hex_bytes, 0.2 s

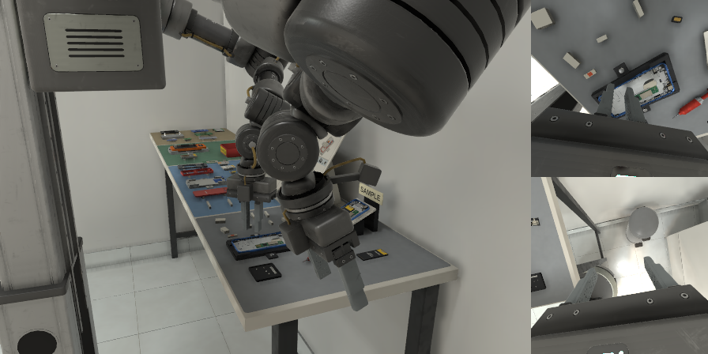R 99 292 470, 35 94 5, 35 -8 -93, 83. L -33 386 878, 0 100 0, 92 0 -40, 20. Base. Camera 430, 0 29 96, 100 0 0

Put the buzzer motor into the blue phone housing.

8008008008008008003ED8086A5809803806C94D16800800800
